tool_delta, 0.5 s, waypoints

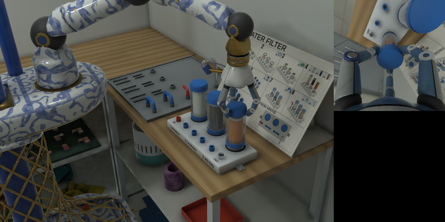R 166 617 1001, 0 100 0, 84 0 55, 53, tips 0 -33 146, 31 18 146, -29 18 146. Base. Camera 782, -3 52 85, 100 6 0

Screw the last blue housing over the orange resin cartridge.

R499499502500500621486t500514496i481490493m517489493 B500500500
